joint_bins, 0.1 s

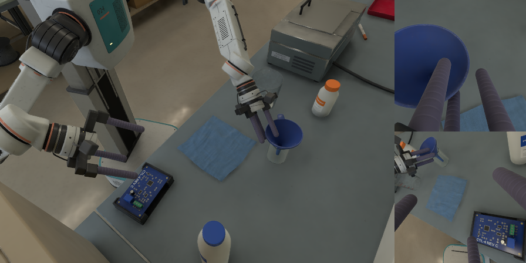R joints 143 128 71 124 71 95 -59, 447 -517 283, 71 35 -61, 51 -86 9, 116. L joints 95 -2 68 65 63 30 55, 770 -263 129, 55 -56 -62, -52 -81 28, 42. Torso joints 778. Camera 737 -787 803, -23 57 -79, 95 29 -7

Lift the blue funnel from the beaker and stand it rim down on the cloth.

128 128 128 128 128 128 128 255 127 127 128 126 129 128 126 92 128
